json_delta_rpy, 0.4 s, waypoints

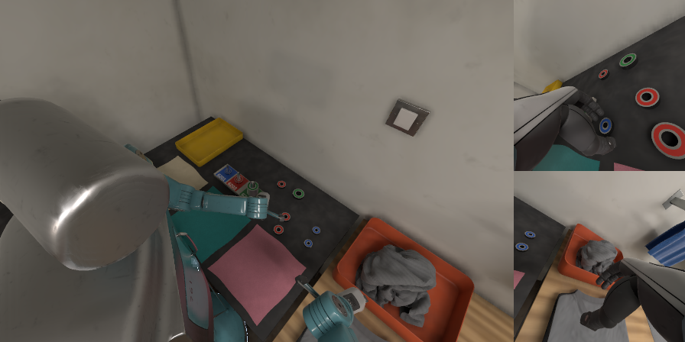R 470 -170 177, 0 0 -100, 100 0 0, 60, tips 15 9 124, 21 84 125, 4 84 125. L 426 256 32, 0 0 -100, -47 -88 0, 46, tips 15 -17 124, 21 -77 125, 4 -78 125. Base. Camera 205 -214 903, 24 60 -76, 93 -36 1

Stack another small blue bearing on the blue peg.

{"right": {"thumb": {"thumb_x": -0.4, "thumb_y": -0.5, "thumb_z": -0.1}, "index": {"index_x": 0.0, "index_y": -0.3, "index_z": -0.2}, "middle": {"middle_x": 0.0, "middle_y": -0.2, "middle_z": 0.0}}, "left": {"position": {"x": 4.0, "y": 10.7, "z": -11.3}, "rotation": {"roll": 1.4, "pitch": -1.1, "yaw": 0.0}, "grip": 0.48, "thumb": {"thumb_x": 0.1, "thumb_y": 0.2, "thumb_z": 0.0}, "middle": {"middle_x": 0.0, "middle_y": -0.1, "middle_z": 0.0}}, "base": {"forward": 0.0, "left": 0.1, "turn_left": 0.0}}
